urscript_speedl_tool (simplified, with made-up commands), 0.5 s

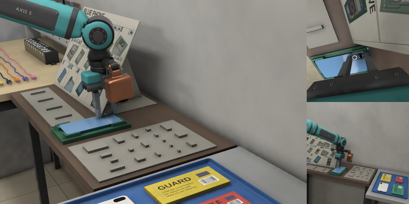R -160 469 1245, 0 100 0, 88 0 48, 37. Camera 504, -2 34 94, 100 6 0

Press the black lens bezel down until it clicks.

speedl(in_tool([0.001, -0.001, -0.004, 0.00, 0.00, 0.00]), a=5)
rq_move(134)
